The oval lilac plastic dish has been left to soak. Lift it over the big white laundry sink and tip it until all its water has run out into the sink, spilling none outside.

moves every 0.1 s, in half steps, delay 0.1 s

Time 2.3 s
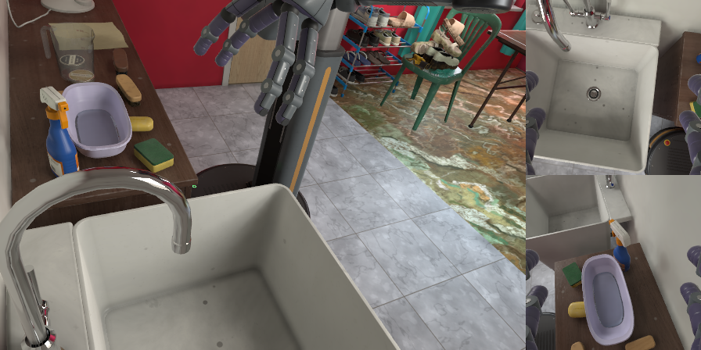C540 R400573494520560423402505479151t522413676i522587676m478587676r478413676e424605617 L504565378459587472448503585151t522588676i522412676m478412676r478588676e616534454

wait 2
L495502503
L486506507500500498500
L474508512
L467512516503500497500
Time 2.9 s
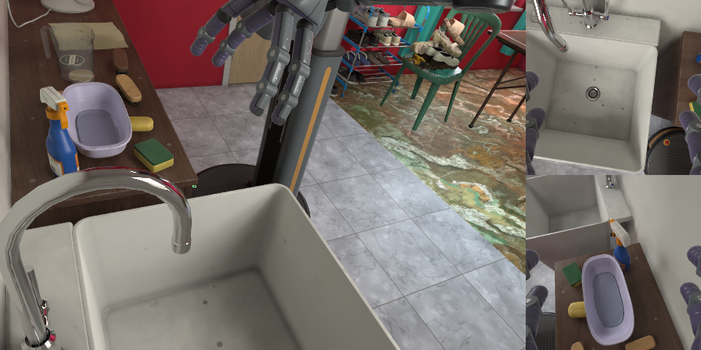C540 R401573494520561423402505478151t522413676i522587676m478587676r478413676e424605617 L501566380460587473448503585151t522588676i522412676m478412676r478588676e615533452

R500500502 L460516521503498497500
L452520527503498497500
L447524532503500495500
L441528539503500495500
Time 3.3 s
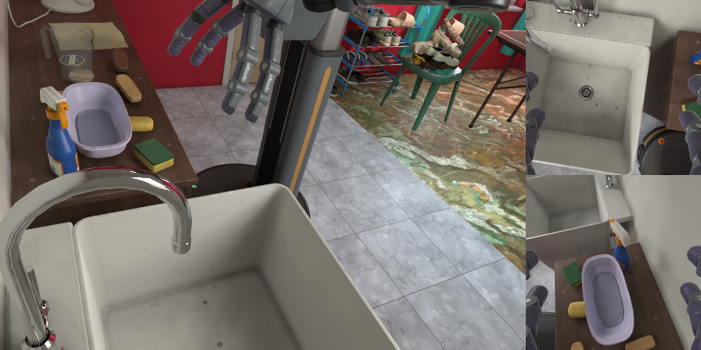C540 R401573494520561423402505478151t522413676i522587676m478587676r478413676e424605617 L491571386463590475447502585151t522588676i522412676m478412676r478588676e609532446

L437534544503498497500
L434538549505496497500
L432540557507496498500
L433544561506496500500
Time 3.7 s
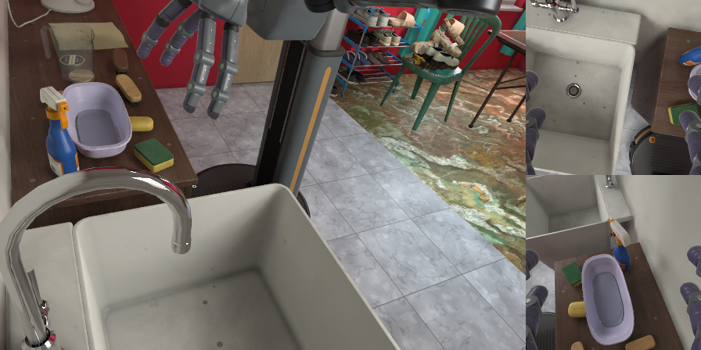C540 R401573494520561423402505479151t522413676i522587676m478587676r478413676e424605617 L476580397467592477445501583151t522588676i522412676m478412676r478588676e600534437

L434546566506496501500
L437546571508494502500
L440548576510492502500
L443548578511490505500e451538465
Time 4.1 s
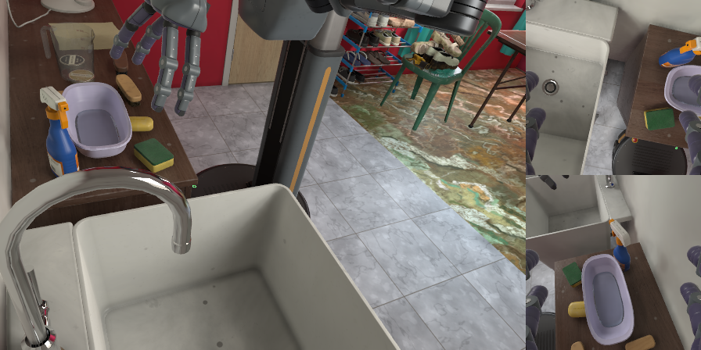C540 R401573494520561423402505479151t522413676i522587676m478587676r478413676e424605617 L462590413467593481440495580151t522588676i522412676m478412676r478588676e589542427

L449546580513490507500e455538472
L455544579515488508500e461552474
L460538578514486510500e460560478
L464534576516482510500e465560483
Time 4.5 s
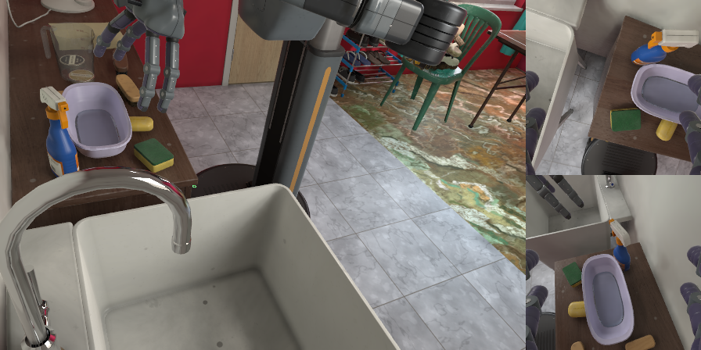C540 R400573494520561423402505478151t522413676i522587676m478587676r478413676e424605617 L451600431464592487433484573151t522588676i522412676m478412676r478588676e579554421

R500500500 L470532571518480511500e468562490
L473528567519478513500e474566496
L478524561521478514500e479570501
L483522558524474512500e484572504
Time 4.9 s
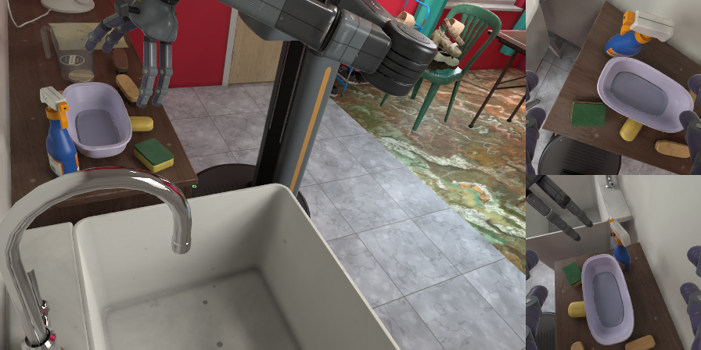C540 R400573494520560423402505478151t522413676i522587676m478587676r478413676e424605617 L445606446457590494424468557151t522588676i522412676m478412676r478588676e572569419

L488518548522472512500e487570509
L490514539520472511500e493566513
L494512533520474511500e500564516
L496510526520472509500e499560518
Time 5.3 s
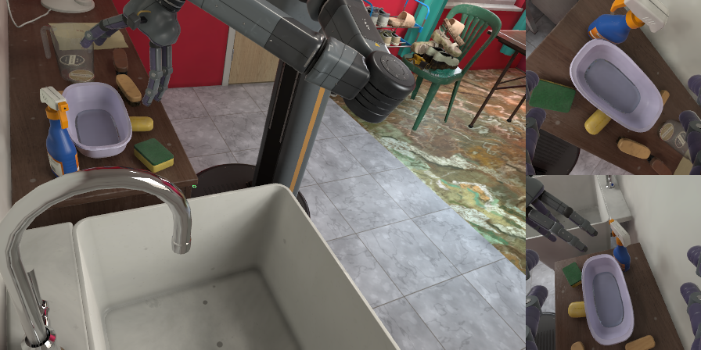C540 R400573494520561423402505478151t522413676i522587676m478587676r478413676e424605617 L442610455450587499418453533151t522588676i522412676m478412676r478588676e571584422

L499508520520472509500e503556521
L500506515518474509500e507552522
L504506509517476506500e509546523
L504506507515478506500e509538523
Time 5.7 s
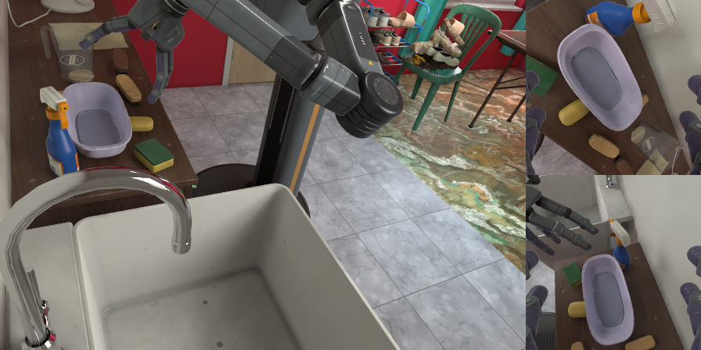C540 R400573494520561423402505478151t522413676i522587676m478587676r478413676e424605617 L442611458445583500417445508151t522588676i522412676m478412676r478588676e572596427

L503506503513478505500
L504504501512482503500e506528518
L504504501510486502500
L502502500508488502500
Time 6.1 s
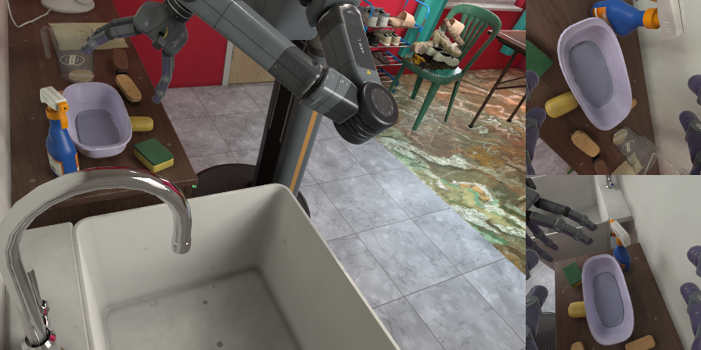C540 R400573494520560423402505478151t522413676i522587676m478587676r478413676e424605617 L443612459442581500419442491151t522588676i522412676m478412676r478588676e574602431

L502502499506490501500
hold
hold
hold
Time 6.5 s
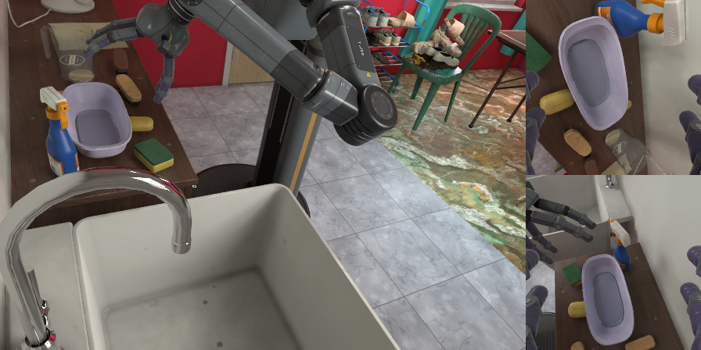C540 R400573494520561423402505478151t522413676i522587676m478587676r478413676e424605617 L443613459441581500420442486151t522588676i522412676m478412676r478588676e575603432

hold
L500502502502498500500t500492500i500508500m500508500r500492500
L499506506t500488500i500512500m500512500r500488500
L495510511503496503500t500489500i500511500m500511500r500489500
L492514516505494503500t500492500i500511500m500511500r500489500
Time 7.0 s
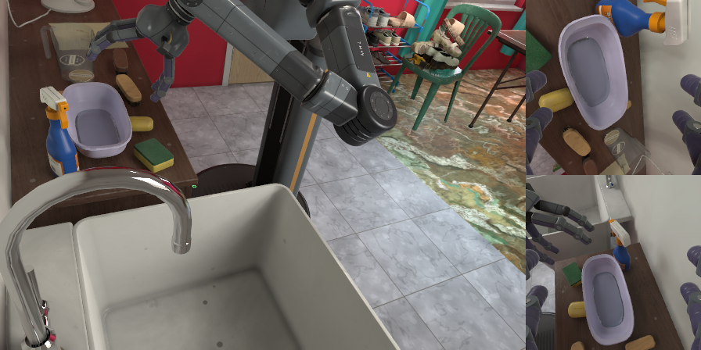C540 R400573494520561423402505478151t522413676i522587676m478587676r478413676e424605617 L443614460441580500421441483133t522576676i522424676m478424676r478576676e575604433

L491522520506494501500t500495500i500511500m500511500r500489500
L490524522506494501500t500495500i500511500m500511500r500489500
L490526522505494503500t500494500i500511500m500511500r500489500
L492526523505494503500t500493500i500511500m500511500r500489500
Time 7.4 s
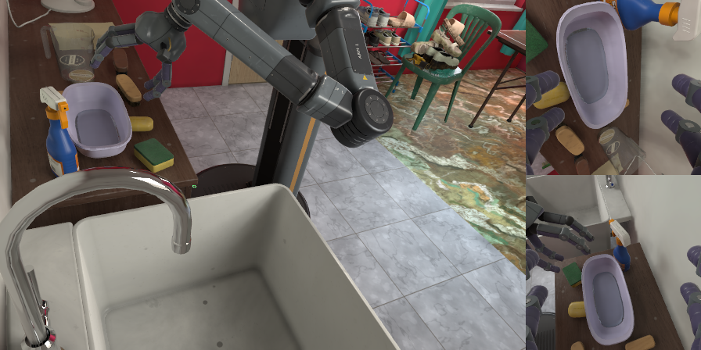C540 R400573494520561423402505478151t522413676i522587676m478587676r478413676e424605617 L440619464439579500423441476112t522568676i522437676m478437676r478563676e574607435

L494526523506494501500t500492500i500511500m500511500r500489500
L495526521506494501500t500491500i500511500m500511500r500489500
L497528522503494503500t500491500i500512500m500512500r500488500e502520517
L496530524504494501500t500491500i500512500m500512500r500488500
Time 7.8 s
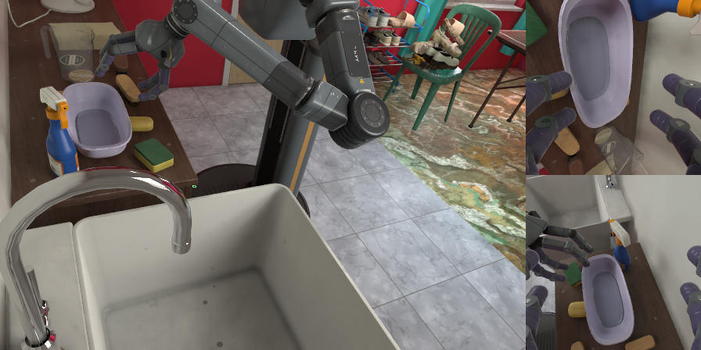C540 R400573494520561423402505478151t522413676i522587676m478587676r478413676e424605617 L439625469438578500425441470087t522557676i522451676m478451676r478549676e574611438

L498528524504496501500t500491500i500512500m500512500r500488500
L498526522503496503500t500491500i500512500m500512500r500488500
L500526523505496503500t500489500i500505500m500505500r500495500
L500528523506496501500t500488500i500506500m500506500r500494500
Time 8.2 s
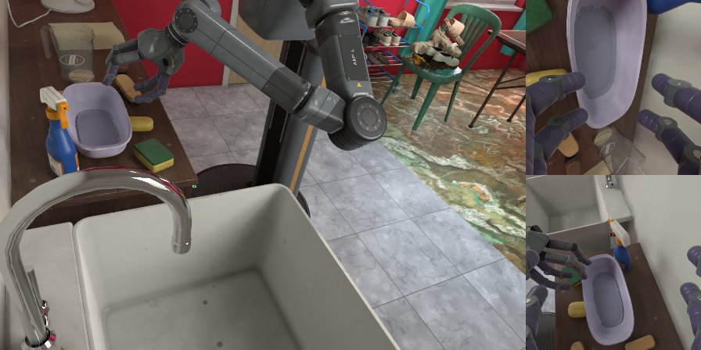C540 R400573494520561423402505478151t522413676i522587676m478587676r478413676e424605617 L438632475437577501427441466062t522545676i522464676m478464676r478536676e576614441

L502528523504494501500t500488500
L502526523504494501500t500496499i500508498m500508498r500492498
L504526526506494501500t500486496i500523493m500523493r500477493
L504524524505494503500t500495499i500505499m500505499r500495499
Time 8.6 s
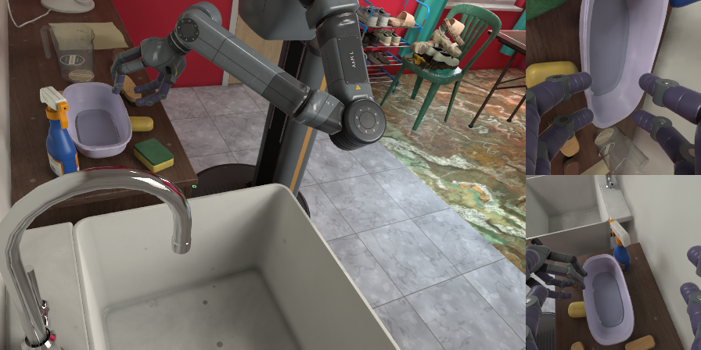C540 R400573494520561423402505478151t522413676i522587676m478587676r478413676e424605617 L439638480436577501429441460038t522533675i522475674m478475674r478525674e577617444

L505524522505496503500t500488497i500511497m500511497r500489497
L504518517504496501500t500504502i500487504m500487504r500513504
L505514514502496500500
L502508509502498500500
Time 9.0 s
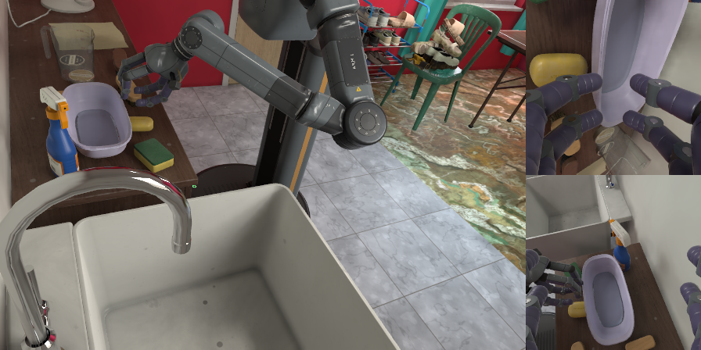C540 R400573494520561423402505478151t522413676i522587676m478587676r478413676e424605617 L440642484435576501432442456038t522530675i522472675m478472675r478528675e580619447

L501504504
hold
hold
hold
L496506499t500495500i500506500m500506500r500494500
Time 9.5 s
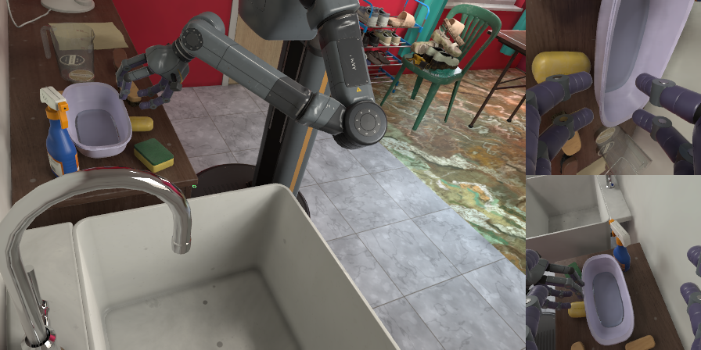C540 R400573494520560423402505478151t522413676i522587676m478587676r478413676e424605617 L440643484435576501432442456044t522532676i522468676m478468676r478532676e580619448

L494518499
L488532497t500495500i500506500m500506500r500494500
L485542494t500495500i500506500m500506500r500494500
L483546494t500495500i500506500m500506500r500494500
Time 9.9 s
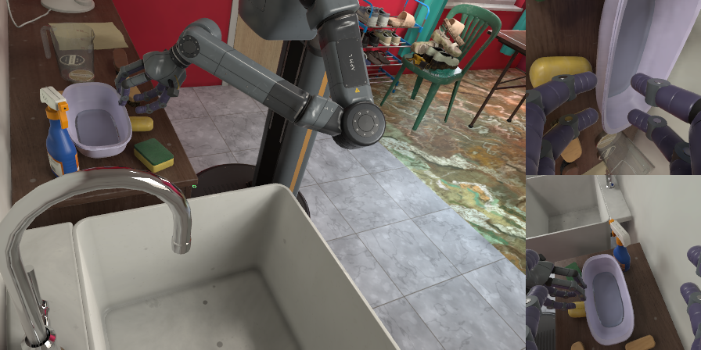C540 R400573494520561423402505478151t522413676i522587676m478587676r478413676e424605617 L437649484435576501432442456031t522525676i522475676m478475676r478525676e579621449

L485546494t500495500i500506500m500506500r500494500
L489538495t500495500i500506500m500506500r500494500
L491528496t500495500i500506499m500506499r500494499
L495518497t500495500i500506499m500506499r500494499
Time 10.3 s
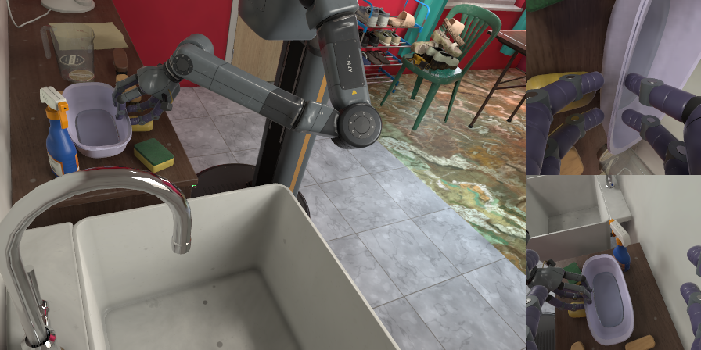C540 R400573494520561423402505478151t522413676i522587676m478587676r478413676e424605617 L435658483435576501432442456017t522518676i522482676m478482676r478518676e579622451

L497512497t500495500i500506500m500506500r500494500
Lt500495500
Lt500495500i500505500m500505500r500495500
Lt500495500i500505500m500505500r500498500
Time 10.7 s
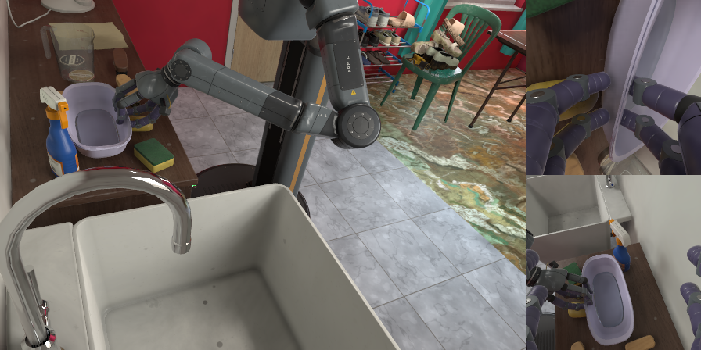C540 R400573494520561423402505478151t522413676i522587676m478587676r478413676e424605617 L434659482435576501432442456005t522512676i522488676m478488676r478512676e579623451

Lt500495500i500505500m500505500r500500499
Lt500496498i500506497m500506497r500492497
Lt500488494i500518491m500517491r500479491
Lt500480489i500528484m500527484r500469484
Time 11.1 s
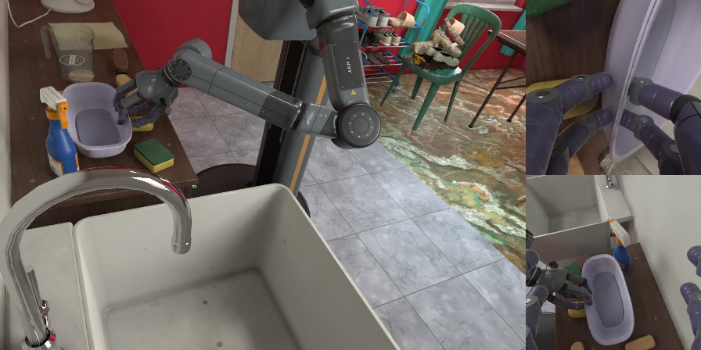C540 R400573494520560423402505478151t522413676i522587676m478587676r478413676e424605617 L434660482435576501432442456000t522510676i522491676m478492675r478511676e578623451

R500492500e500492500 L500490500t500478488i500531482m500530482r500468482e501494504
R500478500e500478500 L500476500e501480504
R502462500e500464500 L500460500t500480489e501466502
R502452500e499456498 L500448500m500529483e500458498
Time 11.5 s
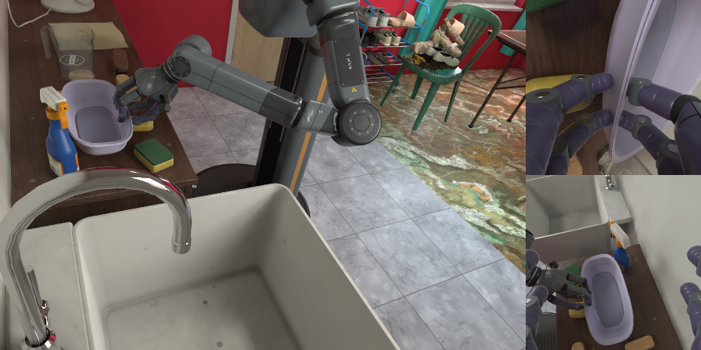C540 R400569494520560423402505478151t522413676i522587676m478587676r478413676e424601617 L434655482435576502431443456000t522509675i522491675m478492675r478509675e578619451

R502448500e497454497 L500444500e500456498
R502454500e498458500 L500452500e502458499
R500458500e500460500 L501456502499500504500e504460501
R500464502e502464500 L502462500e504460501
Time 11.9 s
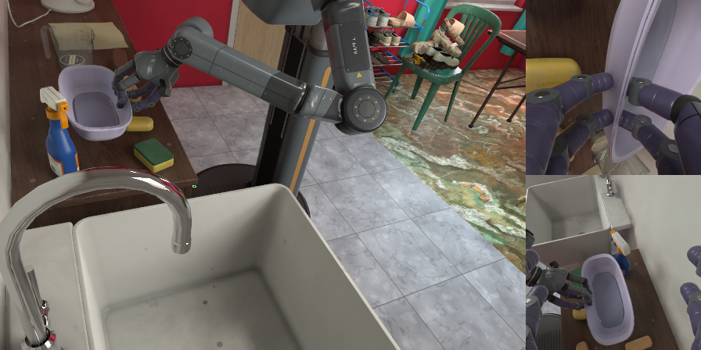C540 R400558494520561423402505479151t522413676i522587676m478587676r478413676e423591616 L434644482435576501432442456000t522509675i522492675m478492675r478509675e578610451

R501464502e502464500 L502462500e502462500
R502464500e502464500 L500464500e500462500
R500464500e500462500 L500462500e500462500
R500464500e500464500 L500462500e500462500
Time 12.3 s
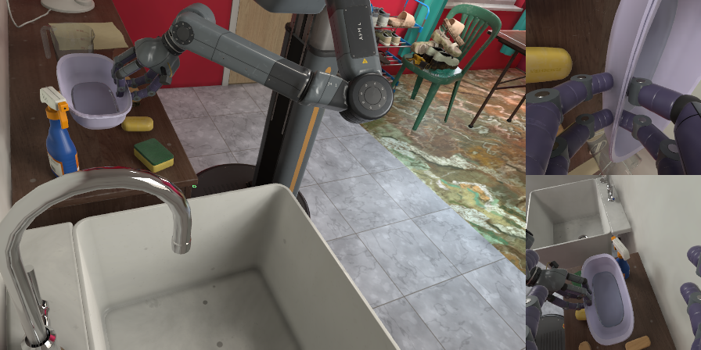C540 R400550494520561423402505478151t522413676i522587676m478587676r478413676e423583616 L434636482434576501432442456000t522509675i522492675m478492675r478509675e578601451

R500470500e503466503 L502468500e501464502
R502482500e505476505 L502482500e503470505
hold
hold
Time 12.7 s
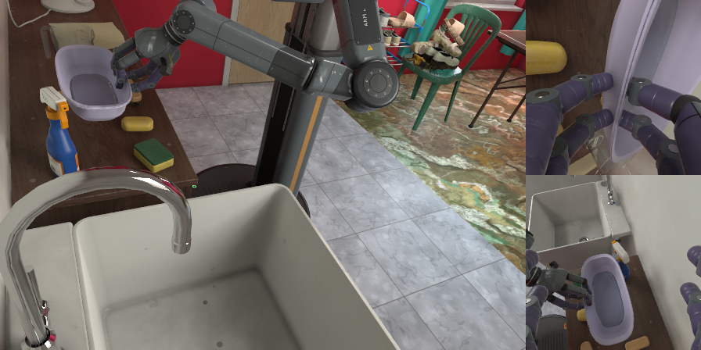C540 R401546494520560423402505478151t522413676i522587676m478587676r478413676e424578617 L434632482434575501432442456000t522509675i522492675m478492675r478509675e579595451

hold
hold
L502496500
L507496504
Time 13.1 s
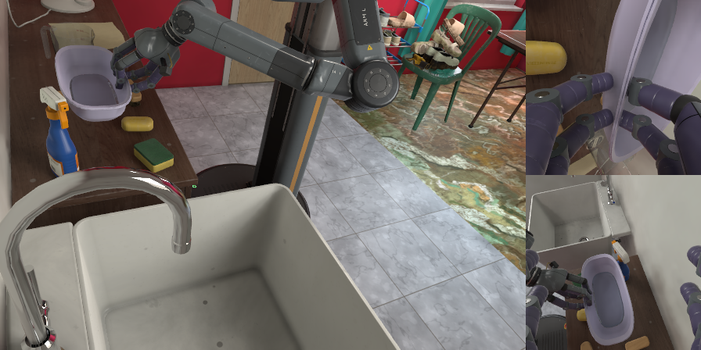C540 R400546494520561423402505478151t522413676i522587676m478587676r478413676e424578617 L434632482434575501432442456000t522509675i522492675m478492675r478509675e579596451

L515496506
L524496504
R500500500 L532498502
L543498492500498502500
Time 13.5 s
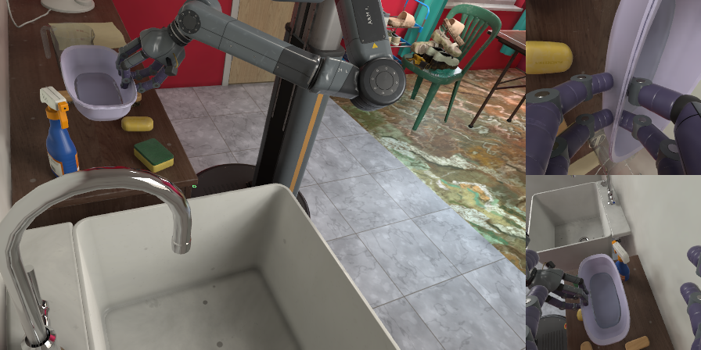C540 R400546494520560423402505478151t522413676i522587676m478587676r478413676e424578617 L439632483434575501432442456000t522509675i522492675m478492675r478509675e584592451

L551496480
L553496470500498502500e557432479
L553496462e551418472
L550494457498498501500e553432495
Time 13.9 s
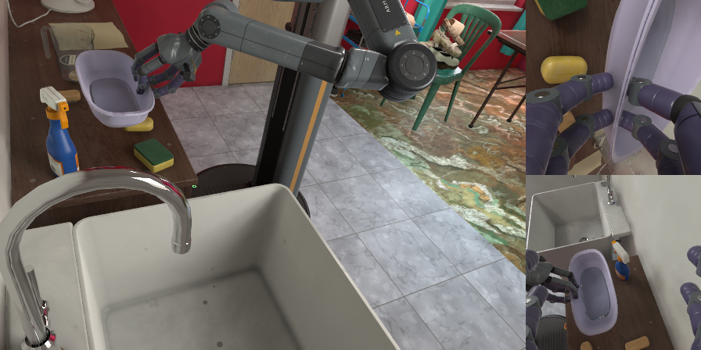C540 R400546494520560423403505478151t522413676i522587676m478587676r478413676e424578617 L450631477434575501433441454000t522509675i522492675m478492675r478509675e596578446

L546494448e563466537
L548494440500496500500e569492569
L555496429e567492577
L559496420498496501500e562488580
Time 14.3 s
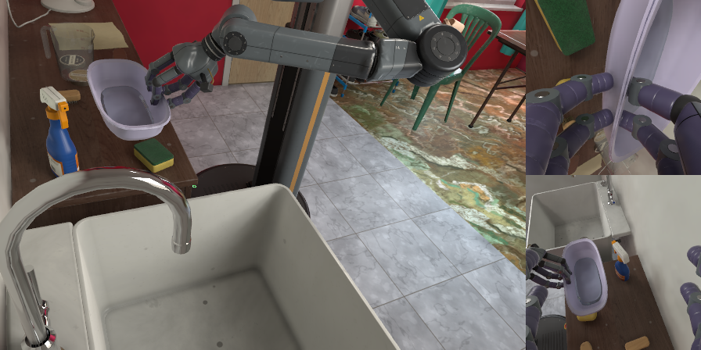C540 R400546494520560423403505478151t522413676i522587676m478587676r478413676e424578617 L462630463435576500433442453000t522509675i522492675m478492675r478509675e611572457

L561496414498494501500e551504593
L561494414e537526606
L560494416499496504500e520540610
L560496418499494504500e500550605
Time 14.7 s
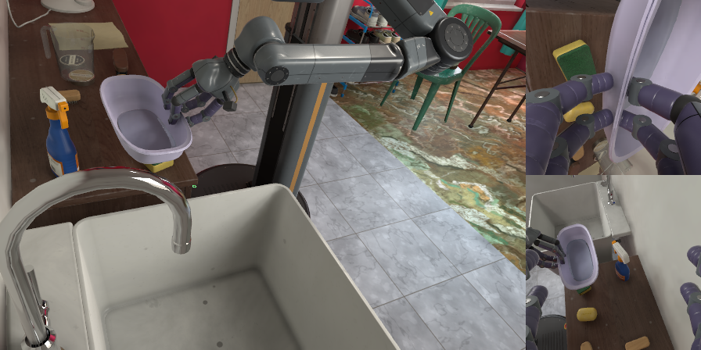C540 R400546493520560423403505478151t522413676i522587676m478587676r478413676e424578617 L475629444434575498435442451000t522509675i522492675m478492675r478509675e620576478

L560496416498494501500e483558593
L558496418e478548564
L558496418500496502500e486524530
L558496418500494502500e495504505
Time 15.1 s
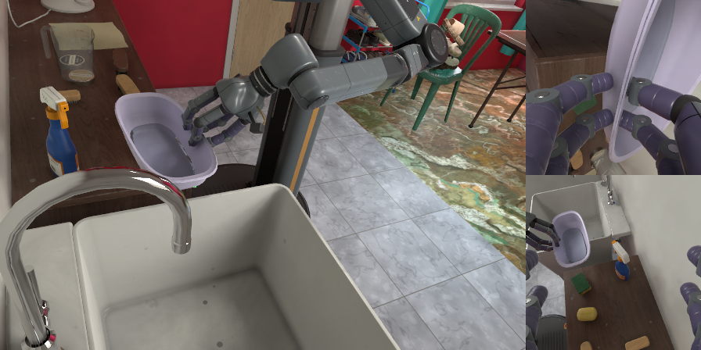C540 R400546494520560423402505478151t522413676i522587676m478587676r478413676e424578617 L489629425434575496436442449000t522509675i522492675m478492675r478509675e617585492

L560494418e498498493
L560494418498496501500e495500488
L560494416e496500483
L560494418498496500500e495500478
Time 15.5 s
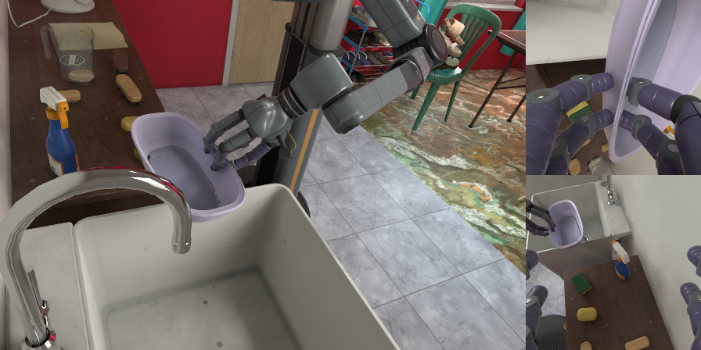C540 R400546494520560423402505478151t522413676i522587676m478587676r478413676e424578617 L503628406434575494438442448000t522509675i522492675m478492675r478509675e617584489

L558494418498494500500
L558494416498494501500
L562494417
L562492419498496501500
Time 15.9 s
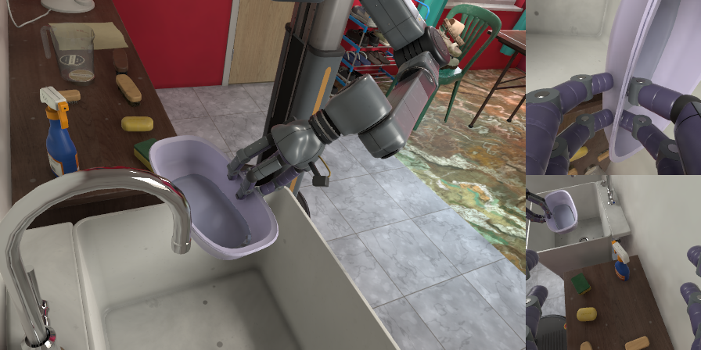C540 R400546494520560423402505478151t522413676i522587676m478587676r478413676e424578617 L516627387435575492439442446000t522509675i522492675m478492675r478509675e615584482

L560494418
L560494416498496500500
L560494418498494500500
L559492420498494501500
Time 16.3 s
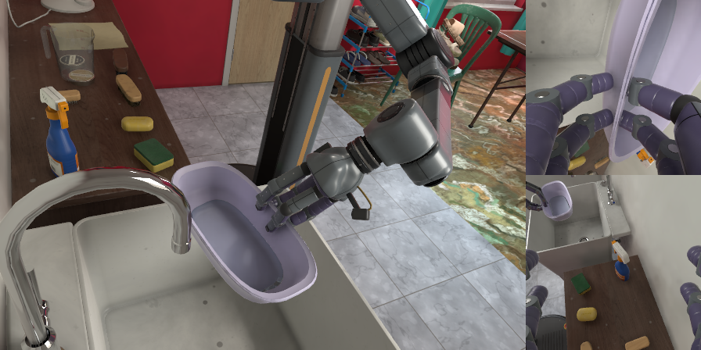C540 R400546493520561423402505479151t522413676i522587676m478587676r478413676e424578617 L530626368435575490441442444000t522509675i522492675m478492675r478509675e613582473

L555494427
L548494434498496500500
L538494446498496500500
L532494456
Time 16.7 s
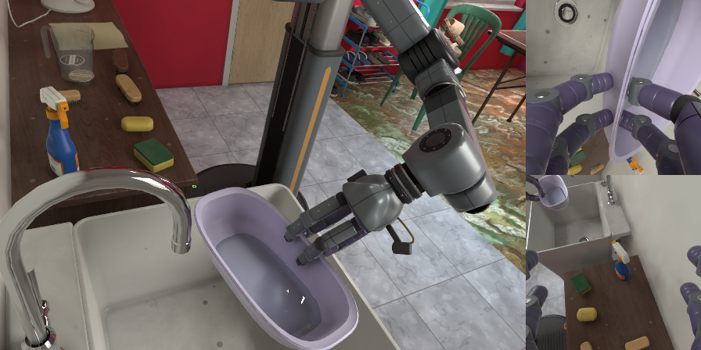C540 R400546493520561423402505478151t522413676i522587676m478587676r478413676e424578617 L541625353435575489442442443000t522509675i522492675m478492675r478509675e610579463

L522496470
L515496483498498501500
hold
L502496500498498500500
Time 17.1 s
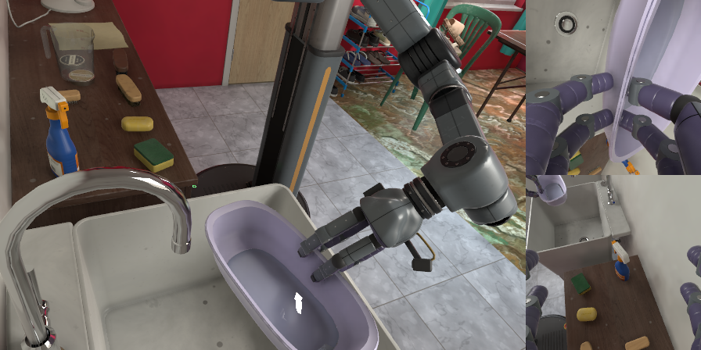C540 R400546493520561423402505478151t522413676i522587676m478587676r478413676e424578617 L544625348435575488443441442000t522509675i522492675m478492675r478509675e609577460

hold
hold
hold
hold
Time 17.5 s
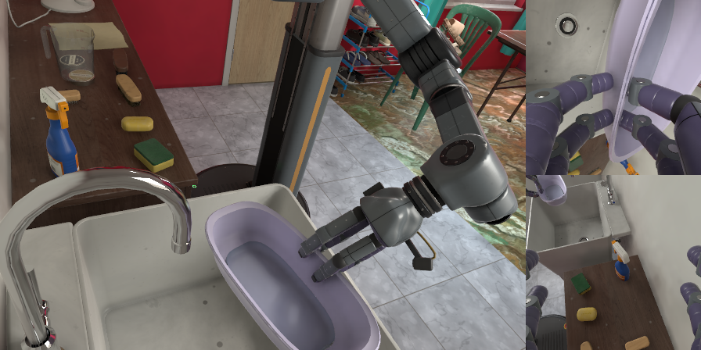C540 R400546493520561423402505478151t522413676i522587676m478587676r478413676e424578617 L544625348436576487443442442000t522509675i522492675m478492675r478509675e609577460

hold
L500496502
hold
hold
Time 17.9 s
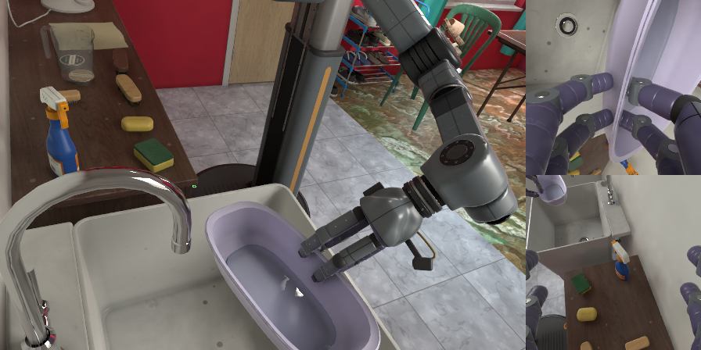C540 R400546493520561423402505478151t522413676i522587676m478587676r478413676e424578617 L544625348436576487443442442000t522509675i522492675m478492675r478509675e609577460

L500496502496502499500
L500496502492502498500
L499494504487502495500
L499494504482504489500e510504519
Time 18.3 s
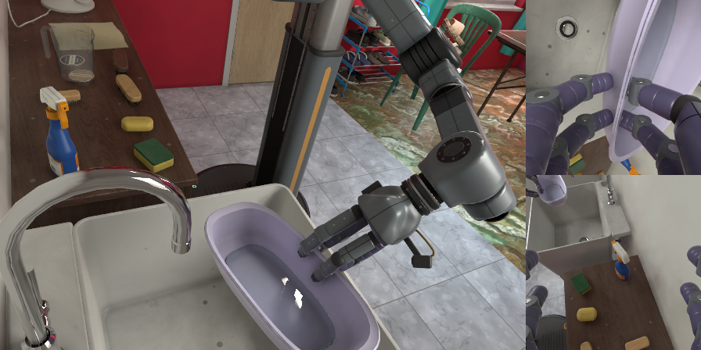C540 R400546493520561423402505478151t522413676i522587676m478587676r478413676e424578617 L544625348438577484440441446000t522509675i522492675m478492675r478509675e610577462

L499494506477504486500
L497494505473504483500
L497494505473506483500
L499496506475506485500
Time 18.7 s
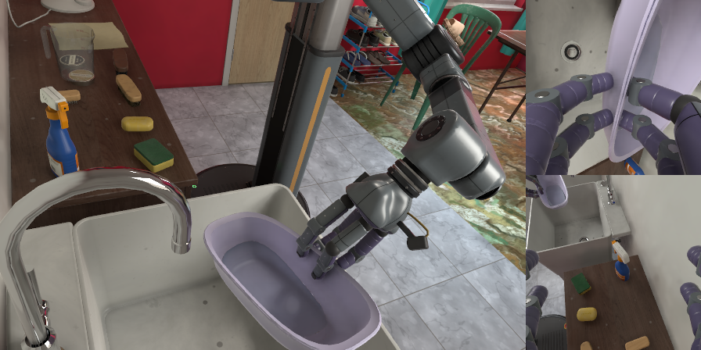C540 R400546493520561423402505478151t522413676i522587676m478587676r478413676e424578617 L544625349448581472430441460000t522509675i522492675m478492675r478509675e614577467

L499496506474506487500
L499496506476506488500e503516530
L499496506478504488500e493530529
L499498506480504491500
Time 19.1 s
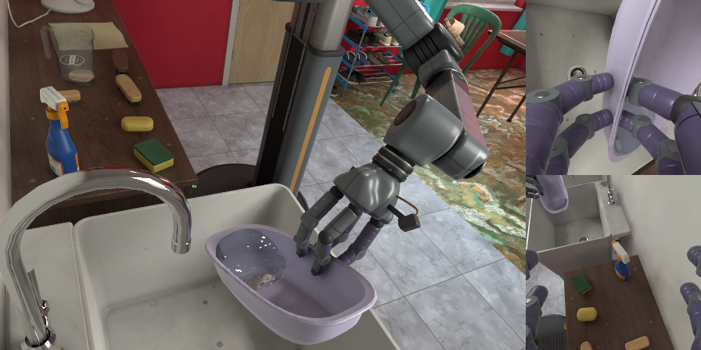C540 R400546493520561423402505478151t522413676i522587676m478587676r478413676e424578617 L544624349456580459422443473000t522509675i522492675m478492675r478509675e615580474

L497498505482504491500
L499498506482504491500
L499498504482504491500
L499498504482504491500e500508523
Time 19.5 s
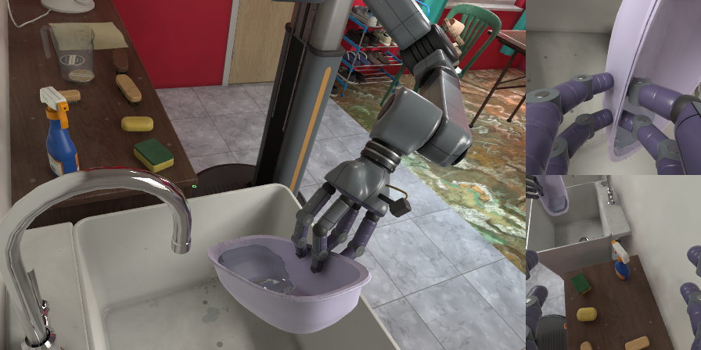C540 R400546493520561423402505478151t522413676i522587676m478587676r478413676e424578617 L544624350461577449417447484000t522509675i522492675m478492675r478509675e617580478

L499498506480504491500e492524531
L499500506478504490500e485536535
L499502504478504490500
L501502504480504491500
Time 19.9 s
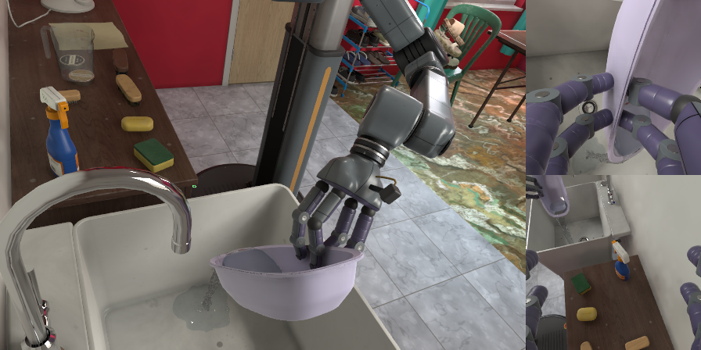C540 R400546494520561423402505478151t522413676i522587676m478587676r478413676e424578617 L543625350466570438412453495000t522509675i522492675m478492675r478509675e615585485

L501502504478504490500
L501502504476504490500
L501502504474504489500
L499504504470506488500t500479489i500530482m500529484r500471484
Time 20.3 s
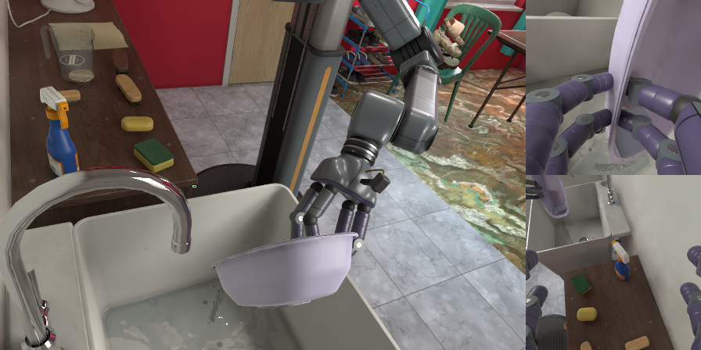C540 R400546494520561423402505478151t522413676i522587676m478587676r478413676e424578617 L544625350470561427408461506000t522509675i522492675m478492675r478508675e615587492

L500506502470506488500
L501504502469506486500
L501504502469506486500
L502506500468506488500e476526537
